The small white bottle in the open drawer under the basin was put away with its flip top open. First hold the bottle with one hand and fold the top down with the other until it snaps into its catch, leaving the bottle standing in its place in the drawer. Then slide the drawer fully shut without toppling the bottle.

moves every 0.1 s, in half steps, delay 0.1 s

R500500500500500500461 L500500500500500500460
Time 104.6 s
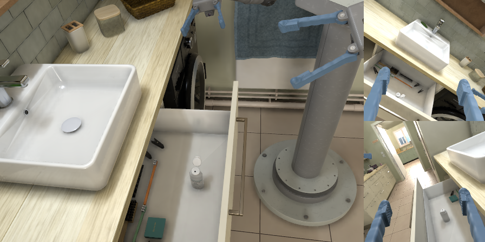C546 R499638487482516403405523521124e575663590 L541601387408537514498462592124e654634351

R500508493502500501500 L493510500502498497460
R497520482503498502500 L480528502508494491460
R492536467506498501500 L466550502513488482500
R488552452508496503500 L450570504519484474460e444502498
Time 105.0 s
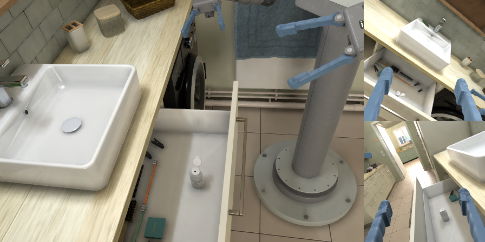C546 R498640485483516403405522521115e574663590 L539603387409539513496460591103e653634351

R485564441510496504500 L442584506522482469460e429506500
R486572432511496505500 L436592507524480466460e421508505
R485578429512496503500 L438594508526478467460e421510509
R486578428514496504500 L439596511526478467460e420510514
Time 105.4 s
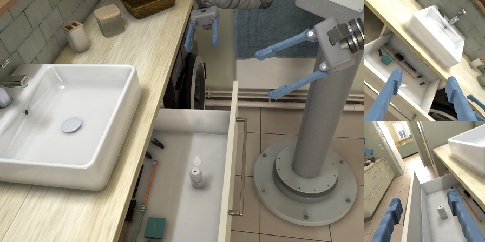C546 R496650476484521403404519520085e570665587 L530616388416553510480451585073e643635351

R486578428514496504500 L439596511524478466460e421512517
R486578428513496506500 L440596512524478466460e422510519
R486578428513494506500 L442596513524478466474e422510522
R485578429513494506500 L444596514524476466500e425510526
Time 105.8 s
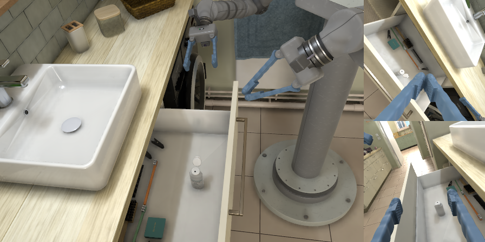C546 R494662464486527405403515518085e563667581 L520631390426566509460445574000e630637353

R484578428514494504500 L444596517524476466500e428510528
R484580428514496504500 L444598517524476466500e429510531
R485580427514496504500 L446598518526478467500e432510533
R486580428514496504500 L449598517526478467500e434510537
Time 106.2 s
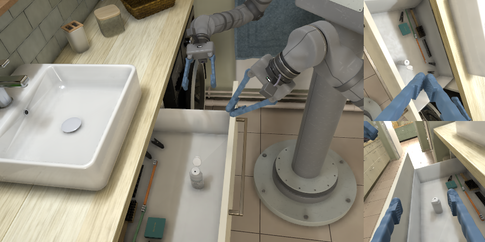C546 R491675453489533406402512516085e557670573 L511647393438578510441446560000e619639358

R486578428513496506500 L449596517526478467500e436510538
R486578428513496506500 L451598519526476467500e436510542
R486578428513496506500 L452598520526476467500e436508545
R485578429512496503500 L455598519524476466500e436508545
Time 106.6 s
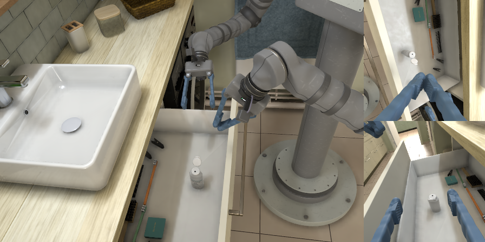C546 R489688441490539409401508514085e552673563 L503662395453587516425451544000e608640364

R484578428512496503500 L455598519524476466500
R484578428514494504500 L457600520526478467500
R484578428514494504500 L458602518525476468500
R486578428513496506500 L458602518525476468500
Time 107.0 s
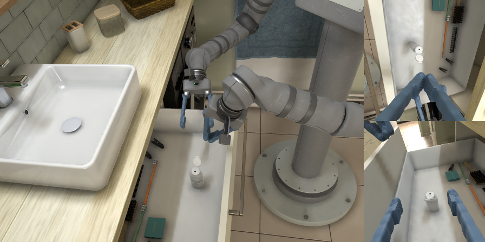C546 R486700429492545411401505512085e547674552 L496678398468592523412462527000e598641371

R487576430513496506500 L459602517525476468500
R488572433513496506500e483500421 L462600516525478468500
R487562442 L467590515521480473500
R489550453508498503500 L474576512517482477500
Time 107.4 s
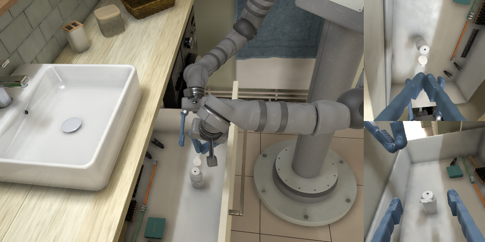C546 R484711419493550414400502510085e543674539 L490693401479592532404474513000e586640381

R493534470506498501500 L483554508512488484500
R496520483
L496512502
hold
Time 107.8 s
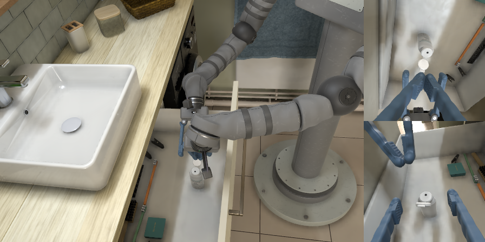C546 R483717413493553416400500508085e541674532 L486703402487591539401484503000e577636389

hold
hold
R502502501500500500493 L500502500
R503516502 L501504506
R507534504 L501510513
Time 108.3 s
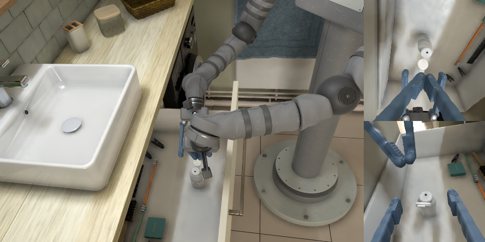C546 R483718413493553416400500508085e541673531 L486703403487591539401484503000e577636390

R504554498 L502514523
R498566492497500501500 L502520530
R494568480 L504522538499500502500
R491564469499502502500 L505526541
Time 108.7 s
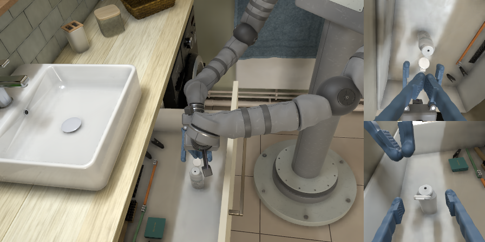C546 R483726413494553415400501508078e542674529 L486705406487591539401484503000e577637391

R493556462 L505526545
R495550459 L504526543
R496544462502504501500 L505526541
R498536466500504500461 L503522537
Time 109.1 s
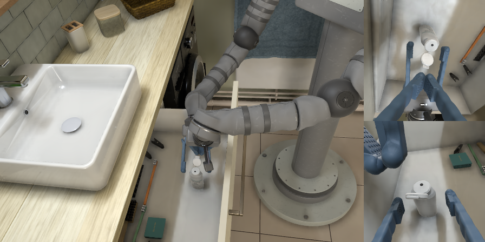C546 R482735407493552415400500508078e541672520 L487709413486591538401484503000e579641393

R498524477 L502518530
L502514523
R499504494502500501500
L500504507
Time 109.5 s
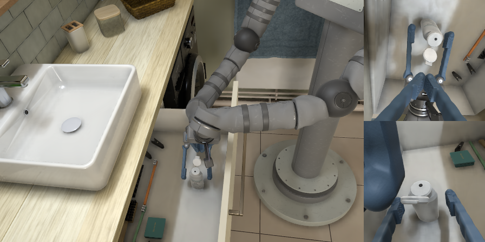C546 R482739403492552415401500510073e541671513 L488712418486591538401484503000e580643395

hold
R500500500500500500500
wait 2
R500500500500500500490
hold
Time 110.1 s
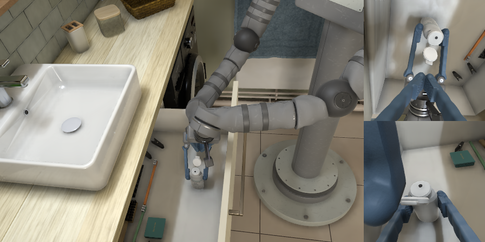C546 R482739403492553415400500510045e541671513 L488713418486591538401484503000e580644395

hold
R500504500 L500514504
R500506500 L498526511
L495540516
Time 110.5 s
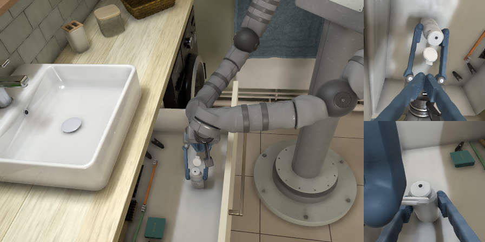C546 R482739403492552415400500510045e541671513 L487713418486591539401483503000e580644395

L494544517
L494546513
L497542505
L496528495
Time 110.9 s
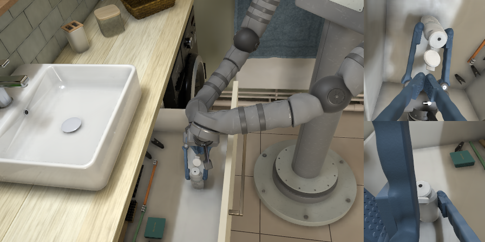C546 R482739403492552415400500510045e541670512 L487719421486591539401484503000e578644399

L495512485497500501500
L492496479493500503500
L491486473488498504500
L488486466481496507500
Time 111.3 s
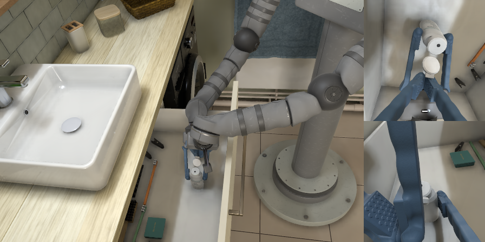C546 R482739403492552415400500510045e541670512 L486722419486592537402483504000e576643401

L488490459475496510500
L485496455470496510500
L484502454468496510500
L482508453468496510500
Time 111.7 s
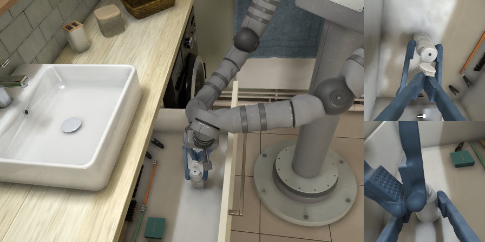C546 R482739403492552415400500510045e541670512 L484721412480595524402479504000e579644398

L481512455469496511500
L484516462478496509500
L486518465485498505500
L491520473
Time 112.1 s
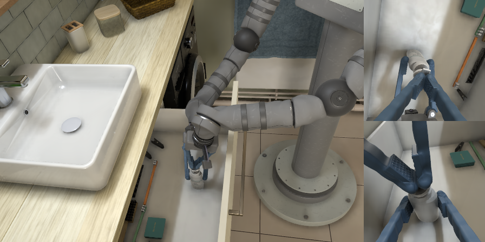C546 R482739403492552415400500510045e541670512 L481722406475596509403474506000e580645397

L494522480
L499526487497500501500
L501534491
L505540496
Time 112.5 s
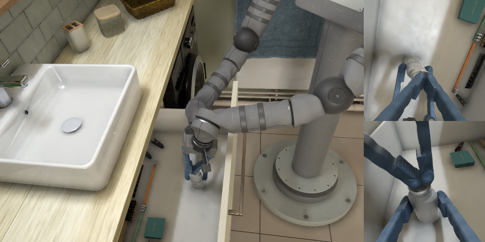C546 R482739403492552415401500510045e540670512 L480724403474596506404474506000e578644398

L508546498
L509548496
L511540497
L508510495
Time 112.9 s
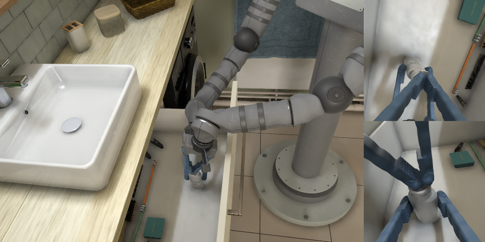C546 R481739403491552415401500511045e540670512 L480725403474596505404473506000e578644398

L504478493
L501444479
L494418468
L493426470
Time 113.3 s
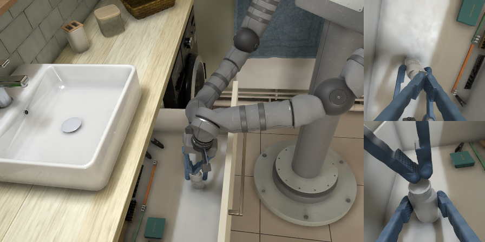C546 R482739403492552415400500510045e541670512 L480721401474597506404474506000e579644397

hold
hold
hold
hold
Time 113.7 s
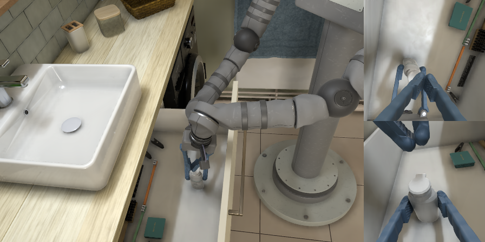C546 R482739403491552415400500510045e541670512 L479714398474596506404474506000e579641393

hold
R501504503 L503478499498502503500
R501502503502500501540 L506452499494506506500
R501500503 L514422497489512510500
L522400495485516512500e538496439
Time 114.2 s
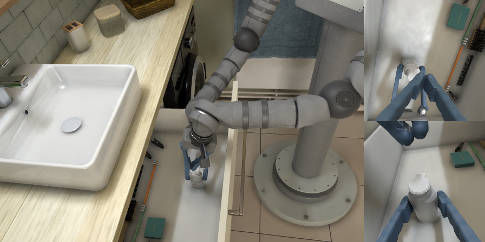C546 R482739403492552415400500510045e541670512 L480711398473596505404473507000e580642391

L535388494483520515500
L546384491480524516500
L561392489479528518500
R501498503 L574402487477528518500
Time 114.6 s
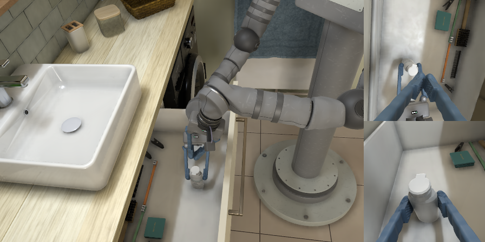C546 R482739403491552415400499510047e541671513 L484694397466594499408466519000e588642381

R500480512501500498500 L587420486477530518500
R502460527e508514548 L594438486476530520500
R501430543e509518576 L599458485476530520500
R506408554501500498500e506516591 L602474484476530520500
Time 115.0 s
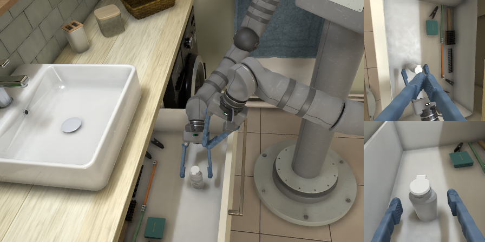C546 R482737405491553415400500510085e541672516 L496680395455589493416460538000e601642369

R504388557503500499500e499510596 L603492482474530519500
R508380555504500498500e493502590 L602506484474530519500
R509374550e485494580 L597522485474530519500
R508372548504500498500e480488570 L591532486475530522500
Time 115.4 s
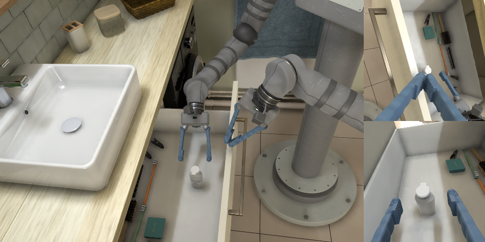C546 R482723412491554416401500510085e542674531 L511677392445583490427458554000e621644360

R508370543e474484560 L583542488475530522500
R509370539504500498500e468480551 L573550489475530522500
R511370535506500499500e463476543 L558558494473530521500
R511368531506502499500 L544564494473530521500
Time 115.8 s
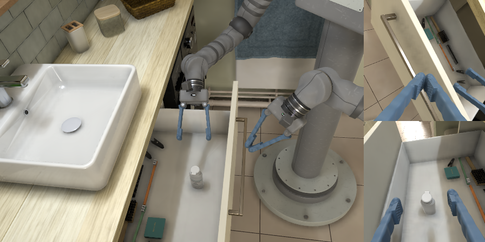C546 R484700421491556418401501511085e538672541 L526683390433573488444460573000e643644357

R515370528507502500500 L525568497473530521500
R515376528507504500500 L512570500476530520500
R516396524509504501500 L495562504479526518500
R512416519 L489552507482522514500
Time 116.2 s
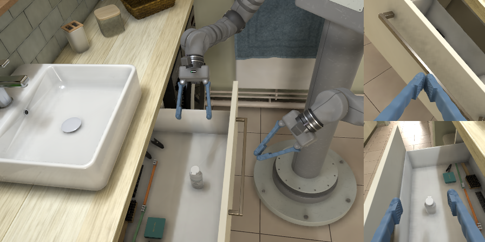C546 R486680425490559420401500513085e532667547 L531694389423563490461467586000e656644358

R507448511504502500500 L488534504
R503474507 L493518503
hold
hold
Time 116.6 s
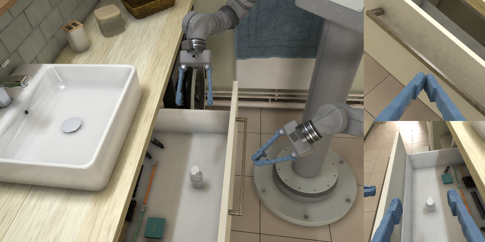C546 R487669428488562422401499514085e526663548 L530700390419558493472472592000e657647359

R500498500
hold
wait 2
L487502501
L475506503
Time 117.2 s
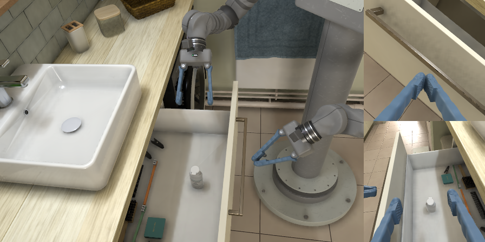C546 R487669428488562422401499514085e526663548 L530700390418557493472472592000e657647359

L462506507
L455504507
L443500512
L428500514
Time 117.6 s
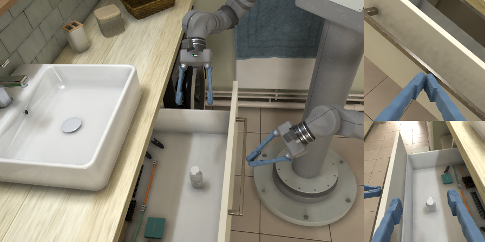C546 R487669428488562422401499514085e526663548 L525701391418557493472472592000e653649360

L407498517
L390498518
L377498522
L370498522
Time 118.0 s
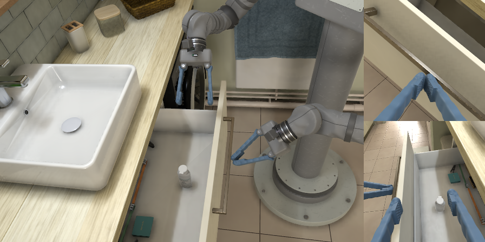C546 R487669428488562422401499514085e526663548 L512701393419558493472472592000e640652363

L367498523
L366498525
L366498525e380500552
L368498526
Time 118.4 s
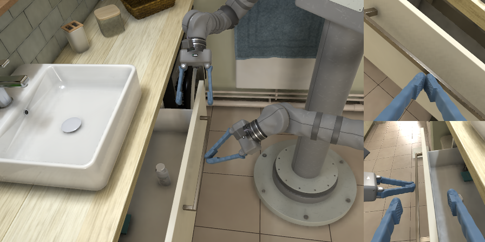C546 R487669428488562422401499514085e526663548 L491701396419558493472472592000e621654369

L371498525
L377498522
L393498520
L409498516
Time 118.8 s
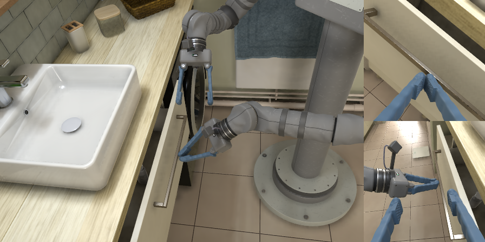C546 R487669428488562422401499514085e526663548 L470701400418557493472472592000e602652378

L430498513
L447500509
L460500508
L467500508
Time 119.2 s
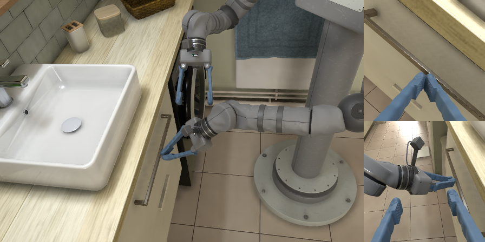C546 R487669428488562422401499514085e526663548 L457701402418557493472472592000e590648386

L478500505
hold
L497502501500500500510
L497500501500500500505
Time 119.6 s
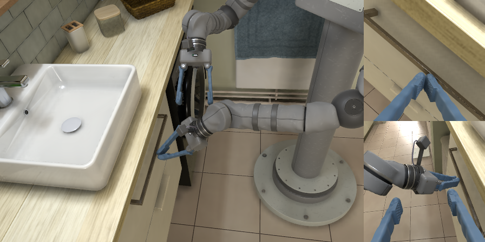C546 R487669428488562422401499514085e526663548 L455701403418557493472472592000e587647388

L500500500
hold
hold
L525492494
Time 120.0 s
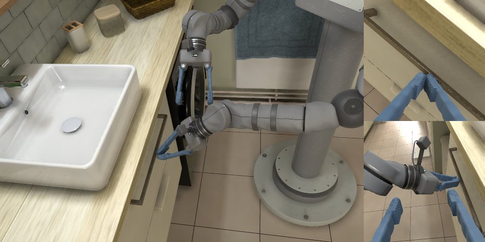C546 R487669428488562422401499514085e526663548 L455701403418557493472472592000e587647388

L554482489500500500540
L590472481500500500540
L610464479500500500540
L609466481500500500540
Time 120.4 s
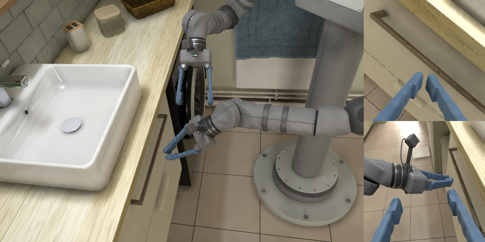C546 R487669428489561422401499514085e526663548 L463698401418557493472472592018e593649382

L592470485500500500540
L560480491500500500540
L531490496500500500540
L513496499500500500540
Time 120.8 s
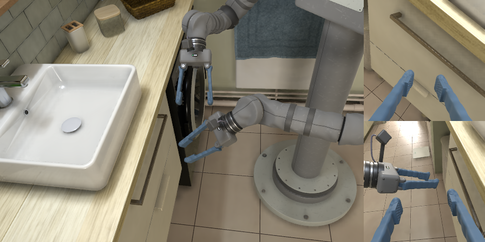C546 R487669428489561422401499514085e526663548 L477694399418557493472472592041e607650373

L503500499500500500540
L500500500500500500525
L500500500
hold
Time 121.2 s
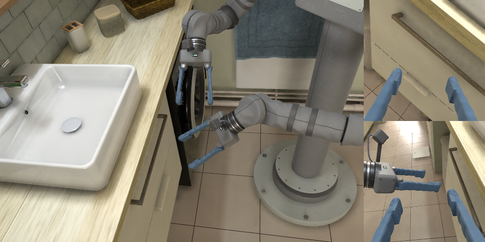C546 R487669428489562422401499514085e526663548 L478693399418557493472472592094e608650372

hold
hold
hold
hold
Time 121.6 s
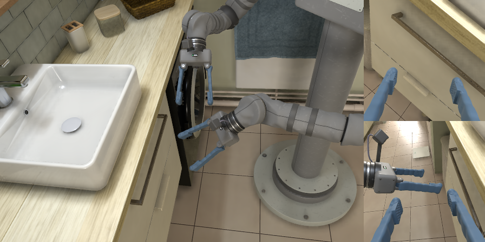C546 R487669428488562422401499514085e526663548 L478693399418557493472472592100e608650372

hold
hold
hold
hold
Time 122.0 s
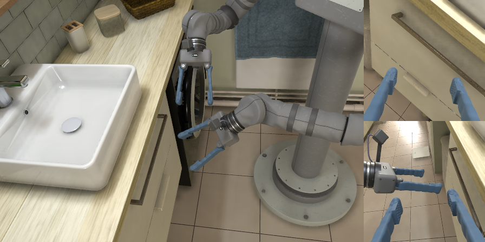C546 R487669428488562422401499514085e526663548 L478693399418557493472472592100e608650372

done
